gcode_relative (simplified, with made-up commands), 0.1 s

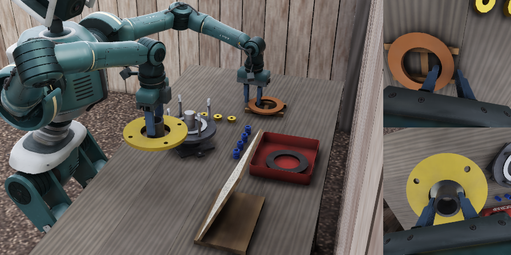R 371 -118 223, 0 0 -100, -1 100 0, 46. L 504 455 30, 0 0 -100, -99 13 0, 36. Base. Camera 861 -1167 898, -30 81 -51, 94 33 -3

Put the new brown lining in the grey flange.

T1 G91 G1 X0.0 Y0.0 Z0.0 A0.0 B0.0 C0.0 S36.3
T2 G91 G1 X0.0 Y0.0 Z0.0 A0.0 B0.0 C0.0 S14.7
